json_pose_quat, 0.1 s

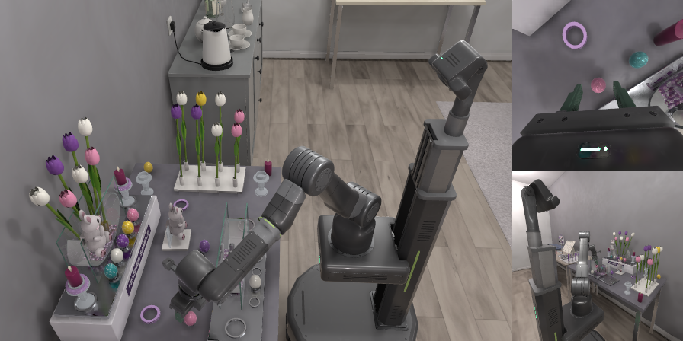R 571 393 77, 22 -13 -97, -50 -87 1, 58. Base. Camera 329 1035 1123, 5 -77 -64, -100 -6 -1
{"arm": {"position": [0.571, 0.393, 0.077], "rotation": [0.036, 0.958, -0.256, 0.125], "gripper": 0.058}, "base": [0.000, 0.000, 0.000]}

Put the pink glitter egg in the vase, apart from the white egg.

{"arm": {"position": [0.570, 0.393, 0.074]}}
